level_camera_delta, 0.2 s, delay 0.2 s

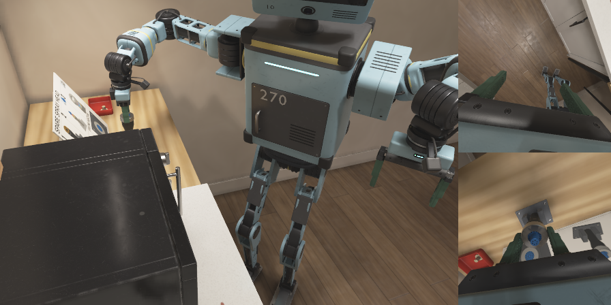R -362 715 1173, 0 100 0, 20 0 -98, 50. L 390 510 568, 1 100 1, -87 0 49, 110. Base. Camera 1710, 2 60 80, 100 -4 0

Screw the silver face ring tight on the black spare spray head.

R500500500500501500523 B500500500
